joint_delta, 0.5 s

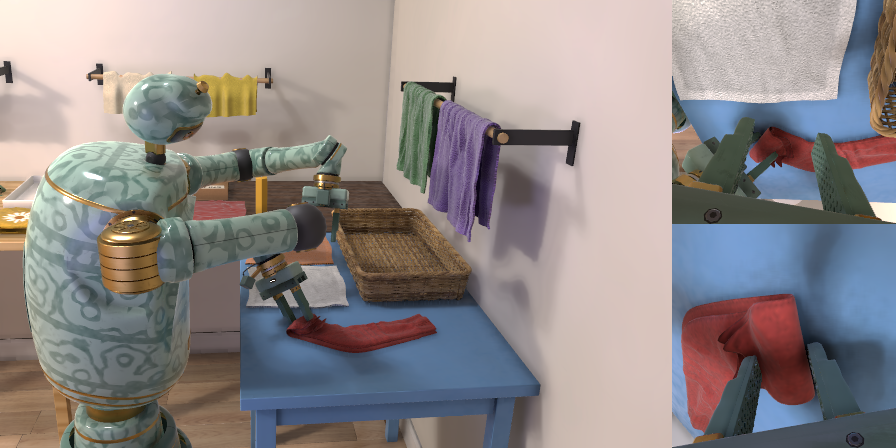R joints 105 -20 -113 93 113 -118 101, 403 77 28, 45 -33 -83, -67 49 -56, 38. L joints 88 59 -64 107 144 -117 -20, 472 251 161, -10 -33 -94, 95 -31 0, 47. Torso joints 237. Base. Camera 261 -1232 715, 15 93 -33, 99 -15 4

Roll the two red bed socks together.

R494501495496494503496481 B500500500
